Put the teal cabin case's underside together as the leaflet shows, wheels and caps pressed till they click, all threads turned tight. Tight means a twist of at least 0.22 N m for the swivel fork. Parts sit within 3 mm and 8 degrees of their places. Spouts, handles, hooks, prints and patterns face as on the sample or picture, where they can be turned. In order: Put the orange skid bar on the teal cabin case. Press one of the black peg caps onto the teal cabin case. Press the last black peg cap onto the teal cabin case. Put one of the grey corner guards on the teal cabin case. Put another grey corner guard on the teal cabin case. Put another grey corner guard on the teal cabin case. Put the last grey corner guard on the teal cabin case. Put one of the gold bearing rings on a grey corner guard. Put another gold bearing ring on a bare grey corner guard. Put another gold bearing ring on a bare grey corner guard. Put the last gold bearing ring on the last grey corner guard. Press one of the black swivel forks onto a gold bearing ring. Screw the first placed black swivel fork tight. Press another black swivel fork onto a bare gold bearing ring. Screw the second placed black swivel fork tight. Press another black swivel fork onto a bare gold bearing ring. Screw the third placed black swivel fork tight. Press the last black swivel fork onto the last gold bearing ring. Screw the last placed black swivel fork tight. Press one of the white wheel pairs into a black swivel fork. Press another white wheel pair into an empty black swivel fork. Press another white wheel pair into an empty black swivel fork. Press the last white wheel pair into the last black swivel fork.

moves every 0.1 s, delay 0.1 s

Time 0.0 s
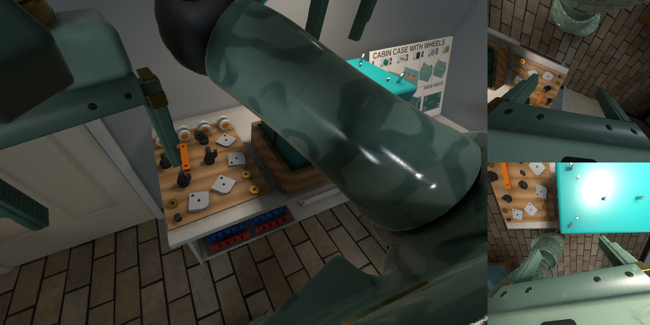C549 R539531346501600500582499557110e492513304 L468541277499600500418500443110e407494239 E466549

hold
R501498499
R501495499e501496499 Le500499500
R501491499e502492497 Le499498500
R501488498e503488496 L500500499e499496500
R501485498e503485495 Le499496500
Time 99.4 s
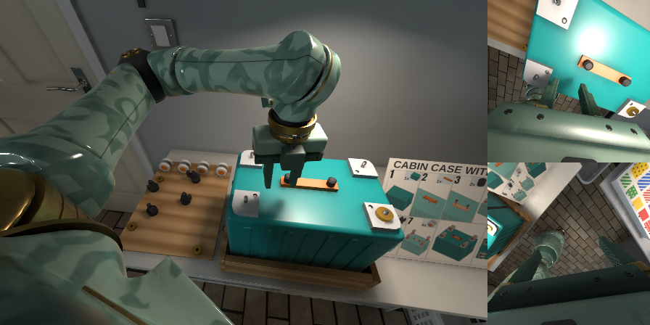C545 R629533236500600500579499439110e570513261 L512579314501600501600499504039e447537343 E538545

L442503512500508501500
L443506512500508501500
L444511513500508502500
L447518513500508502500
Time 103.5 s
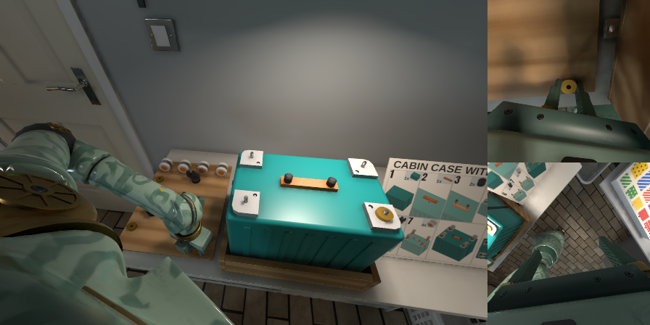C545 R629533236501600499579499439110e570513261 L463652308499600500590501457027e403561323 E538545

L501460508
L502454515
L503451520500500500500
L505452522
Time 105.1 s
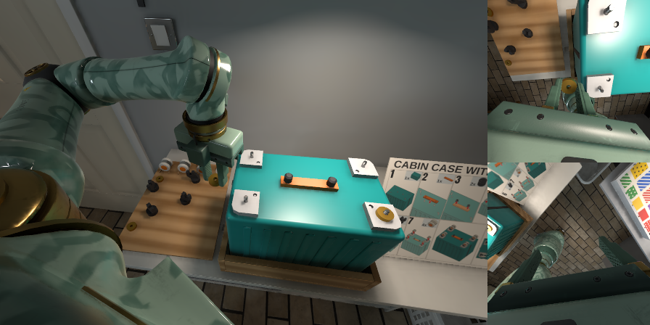C545 R628533235501600499579499439110e570513260 L489578315499600501591501458027e425538339 E538545

L532481483
L521488488
L512493493
hold
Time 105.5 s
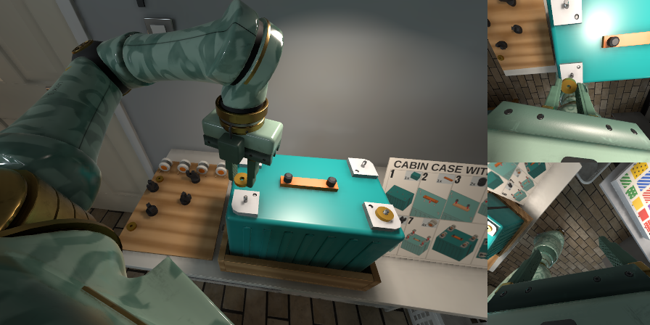C545 R628533235501600499579499439110e570513260 L500572309499600501591501458027e439532342 E538545

L501499499
hold
hold
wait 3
L500505500
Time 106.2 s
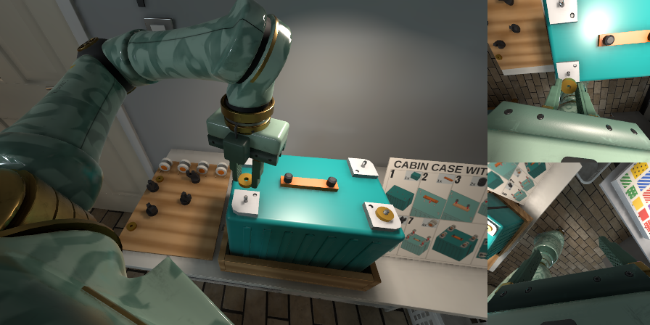C545 R628533235501600500579499439110e570513260 L501571309500600500591500458027e439532342 E538545

L500512500
L499521500
L499526500
L499523499
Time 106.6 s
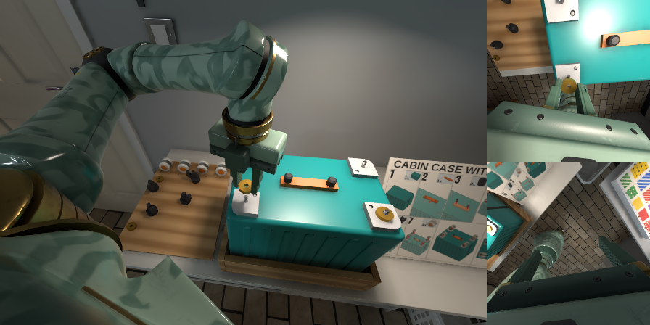C545 R628533235500600500579499439110e570513260 L501579309499600500591501458027e439538343 E538545

L500516499
L500512499
L500511499
L500509499
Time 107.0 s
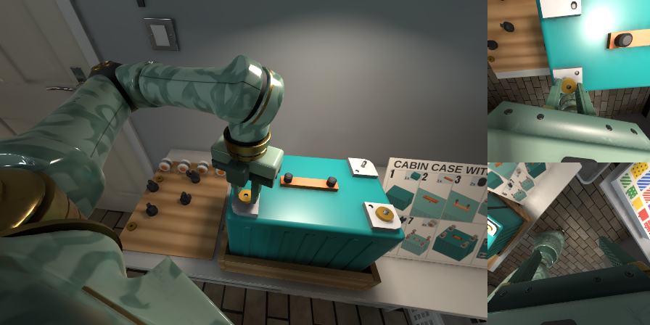C545 R628533235501600500579499439110e570513260 L501586309499600500591501458027e438543342 E538545

L500507500
hold
hold
hold
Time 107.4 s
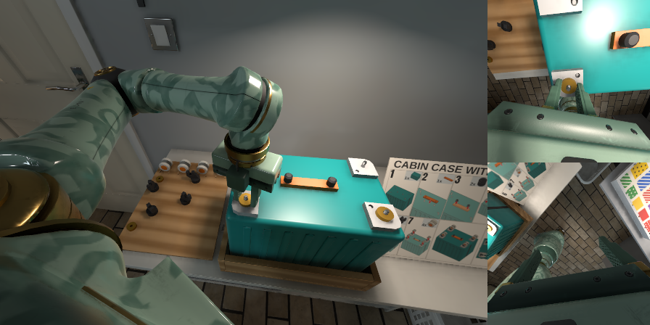C545 R628533235501600500579499439110e570513260 L501588309500600500591501457027e438544342 E538545

L500500500500500500515
hold
hold
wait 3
L499492499
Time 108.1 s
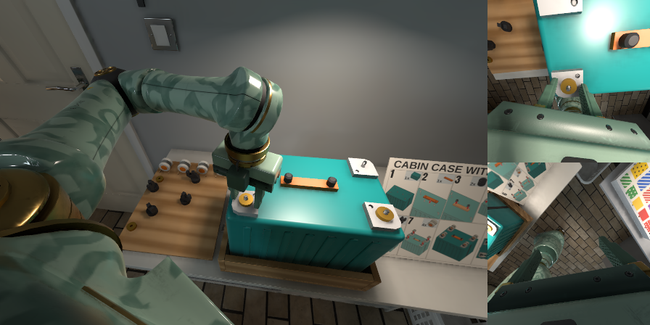C545 R628533235501600499579499439110e570513260 L501588309500600500591501457042e438544342 E538545

L497484500
L486479508500498500500
L473479517500495500500
L461492523500494500500
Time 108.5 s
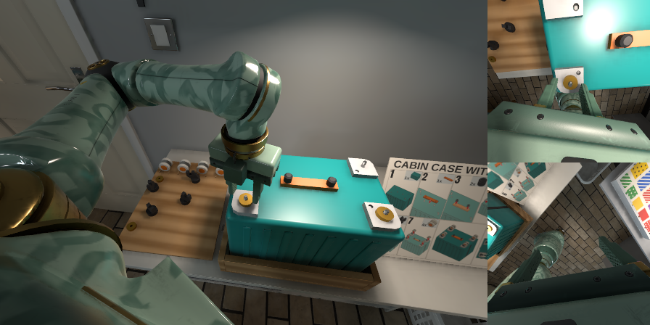C545 R628533235500600500579499439110e570513260 L497581311500600500591501459042e430539341 E538545

L454507525500494500500
L453520524500494500500
L453527522500495500500
L455531518501495501500
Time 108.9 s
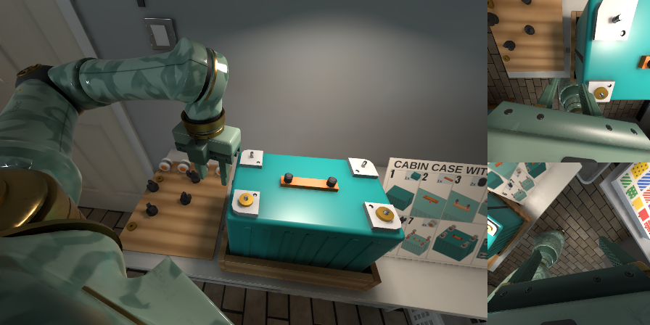C545 R628533235500600500579499439110e570513260 L479585321500600500594500467042e405541328 E538545

L455533515501495501500
L455535511500496501500
L454535509500497500500
L454534505501497500500
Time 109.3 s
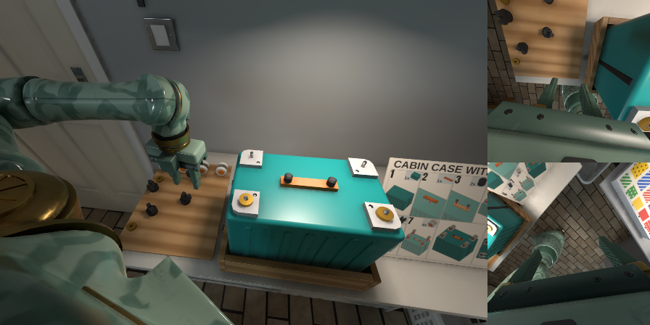C545 R628533235500600500579499439110e570513260 L460599327499600499596501473042e388536312 E538545

L453533502501497500500
L452532500
L451531499500498500500
L451530498500498500500
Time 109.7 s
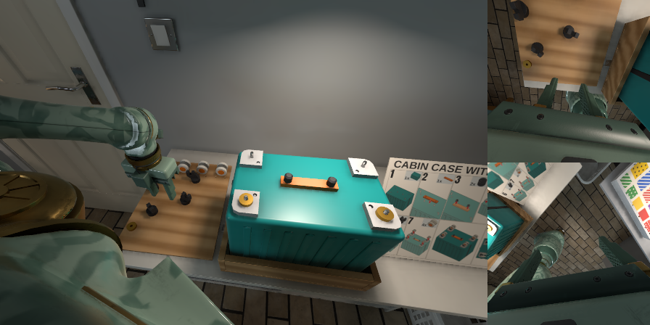C545 R628533235500600500579499439110e570513260 L440614328499600500597501476042e380529297 E538545

L451530498500498500500e490494474
L452530498501498500500e492498478
L452529499501498500500e495499484
L457528499500498500500e497501490
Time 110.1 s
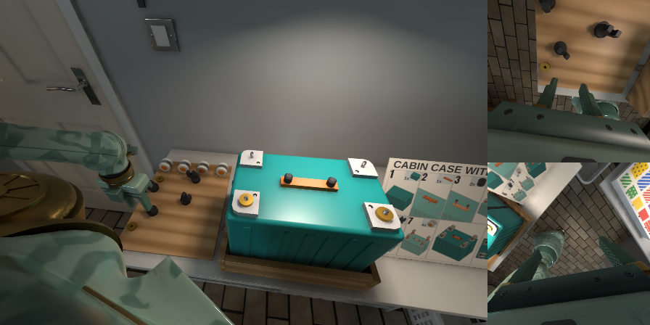C545 R629533236500600500579499439110e570514261 L419627327499600500598501479042e377528288 E538545

L464526500500498501500
L477519500
L488511500
L496505500500499500500
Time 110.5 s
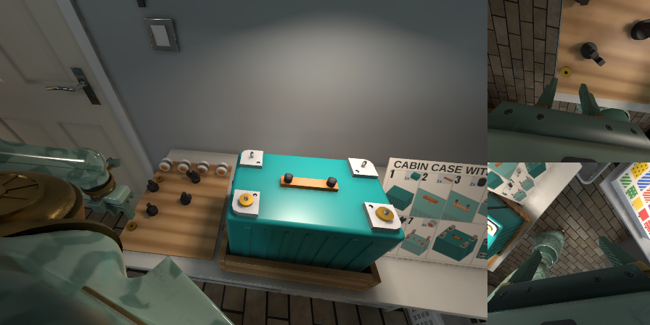C545 R628533235501600500579499439110e570513260 L406636327499600499598501481042e377529288 E538545

hold
hold
hold
hold
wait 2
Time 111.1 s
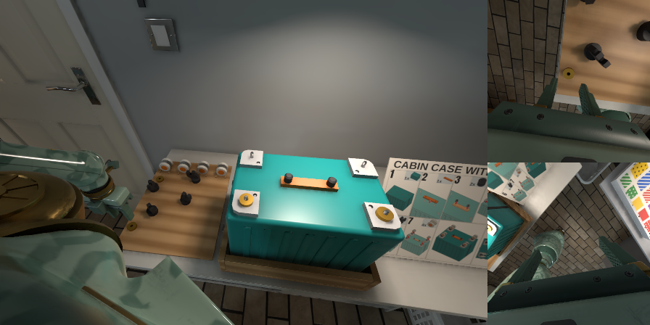C545 R628533235501600499579499439110e570513261 L406637327499600499598501482042e377529288 E538545

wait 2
L501505500
L501511499
L500520499
L500527500
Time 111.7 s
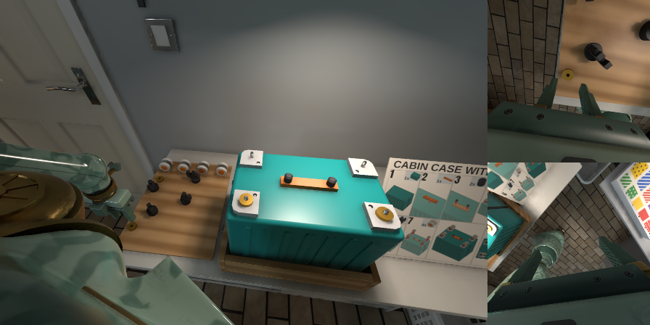C545 R628533235501600500579499439110e570513261 L406642327499600499598501482042e378531291 E538545

L500529500e506516519
L500526500
L500518500
L500510499
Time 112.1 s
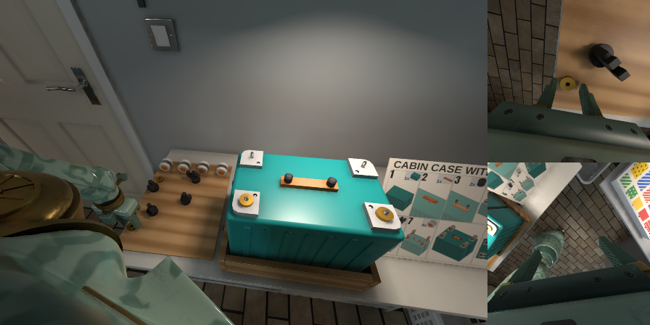C545 R629533236501600500579499439110e570513261 L406652327499600499598501482042e380536297 E538545

L499504500
hold
hold
L500499499
L500499499500500500460
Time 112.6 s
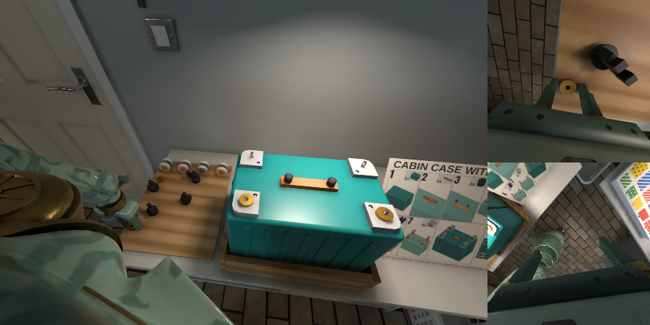C545 R629533236501600500579499439110e570513261 L406654327499600499598501482042e381537300 E538545

L500499499500500500460
L500500500500500500460
hold
hold
